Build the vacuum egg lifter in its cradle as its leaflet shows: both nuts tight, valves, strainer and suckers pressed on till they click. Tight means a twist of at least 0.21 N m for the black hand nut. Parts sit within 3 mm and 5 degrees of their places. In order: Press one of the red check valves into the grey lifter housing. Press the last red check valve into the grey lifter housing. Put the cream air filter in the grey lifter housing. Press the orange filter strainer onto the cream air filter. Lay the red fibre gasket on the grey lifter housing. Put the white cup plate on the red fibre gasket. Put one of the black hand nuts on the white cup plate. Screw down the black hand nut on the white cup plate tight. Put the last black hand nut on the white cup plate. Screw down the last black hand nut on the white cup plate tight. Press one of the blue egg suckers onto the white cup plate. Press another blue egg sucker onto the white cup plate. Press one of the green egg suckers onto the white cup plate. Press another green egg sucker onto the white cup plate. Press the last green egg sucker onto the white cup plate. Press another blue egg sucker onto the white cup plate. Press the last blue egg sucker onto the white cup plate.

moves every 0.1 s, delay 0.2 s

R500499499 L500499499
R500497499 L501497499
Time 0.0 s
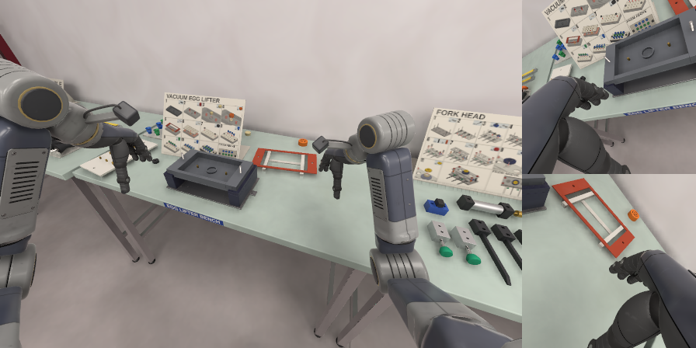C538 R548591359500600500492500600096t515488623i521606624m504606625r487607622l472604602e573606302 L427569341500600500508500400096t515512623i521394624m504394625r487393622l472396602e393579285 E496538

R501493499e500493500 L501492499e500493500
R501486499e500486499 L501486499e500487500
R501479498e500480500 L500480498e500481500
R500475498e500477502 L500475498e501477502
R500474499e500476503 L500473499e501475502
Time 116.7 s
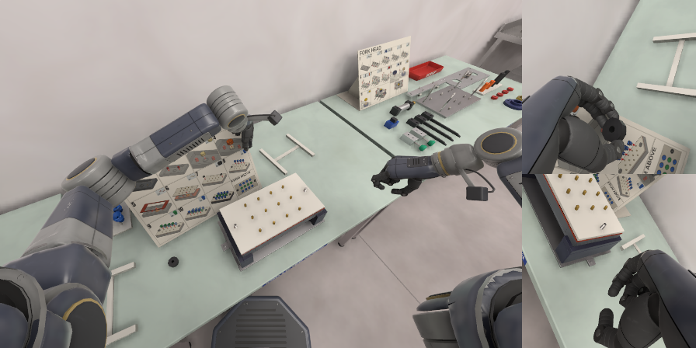C552 R590619329500600501409500541008t517531607i518563608m507543574r490540566l479539559e625578245 L488612369500600500492500400022t515471624i523434625m506435625r490457556l478458551e418582307 E500552

B464464500
B460458500
B457455500
B456454499
B456455499
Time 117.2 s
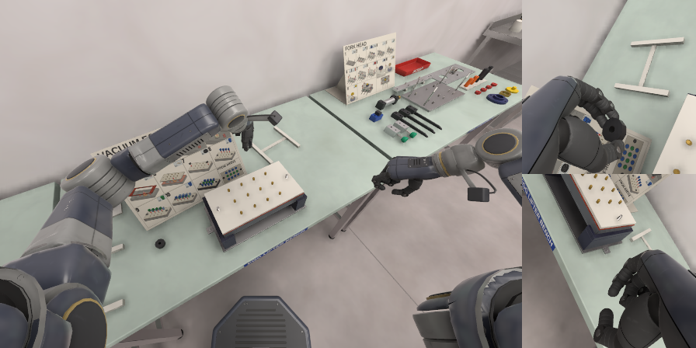C552 R590619329500600501409500541008t517531607i518563608m507543574r490540566l479539559e625578245 L487611369500600500492500400022t515471624i523434625m506435625r490457556l478458551e418582307 E500552

B459457500
B463462500
B468467500
B475474500
B483483500
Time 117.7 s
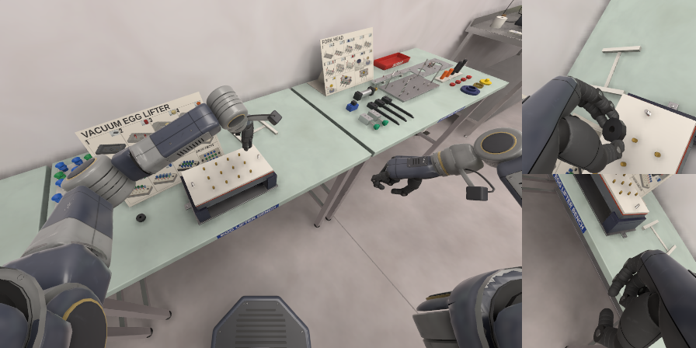C552 R589620330500600501409499541008t517531607i518563608m507543574r490540566l479539559e624578247 L487611370499600500492500400022t515471624i523434625m506435625r490457556l478458551e417582308 E500552

B492492500
hold
hold
hold
hold
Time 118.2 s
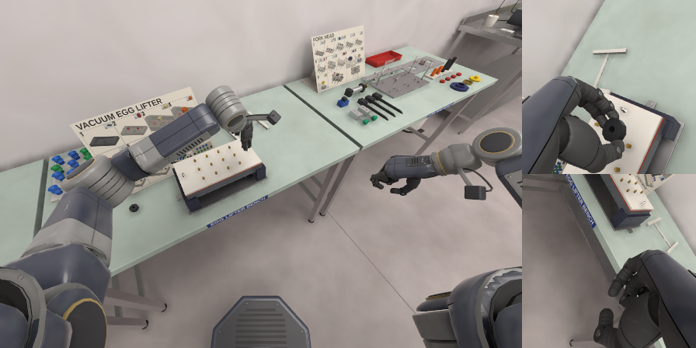C552 R589620330500600501409499541008t517530607i518563608m507543574r490540566l479539559e624578247 L486612370500600500492500400022t515471624i523434625m506435625r490457556l478458551e416582308 E500552

hold
hold
hold
hold
hold
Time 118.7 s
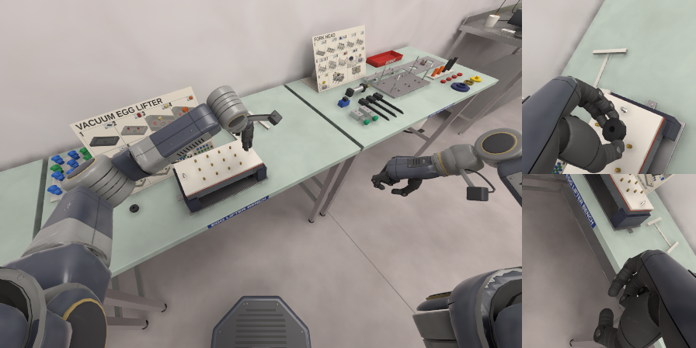C552 R589619329500600501409499541008t517530607i518563608m507543574r490540566l479539559e624578246 L487611369500600500492500400022t515471624i523434625m506435625r490457556l478458551e417582308 E500552

L499508512
L500517525
L500526533t500488497i499509497
L499531536t501486496i499510497m500505498
L498532532t501484496i499511497m500506498e515504504
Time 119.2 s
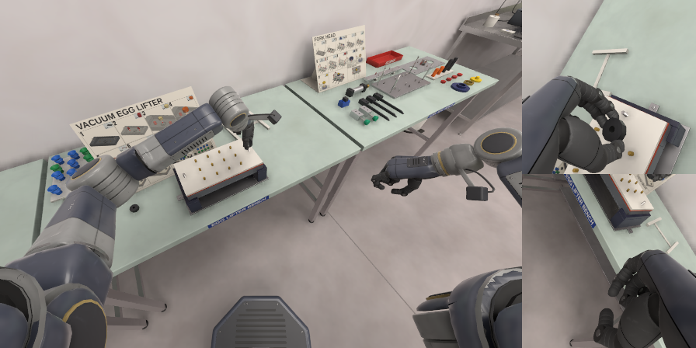C552 R590619329500600501409499541008t517530607i518563608m507543574r490540566l479539559e625578246 L487615375500600500492500400022t515471624i523434625m506435625r490457556l478458551e420583308 E500552

L498528523t502483495
L499516512
L499505503
Lt501486496i498510497m500505498
Lt501489497i499508497m500503498
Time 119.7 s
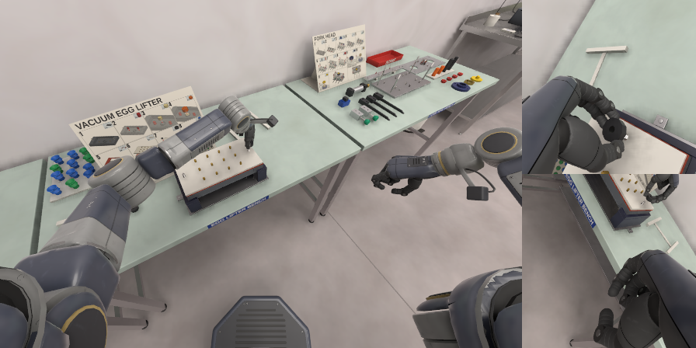C552 R589619329500600501409500541008t517530607i518563608m507543574r490540566l479539559e625578245 L487630389500600499492499400021t515471624i524434625m506436625r490457556l478458551e427585309 E500552

hold
L496500499i499508498m500503499
L494500498
L495501498
L497503498
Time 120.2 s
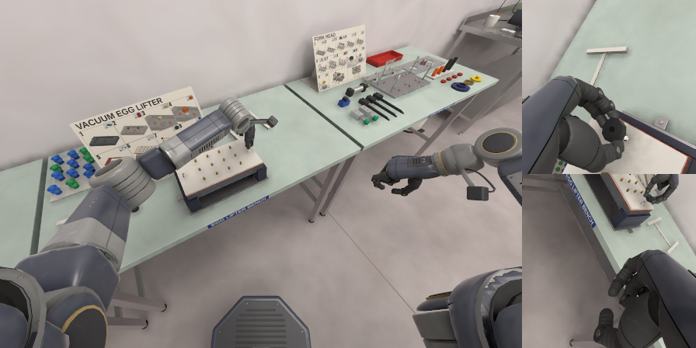C552 R589619329500600501409499541008t517530607i518563608m507543574r490540566l479539559e625578246 L487630390500600500492500400021t514471624i524434625m506435624r490457556l478458551e426585309 E500552

L499505499
L499507499
L499507499
L499506499
L499505499
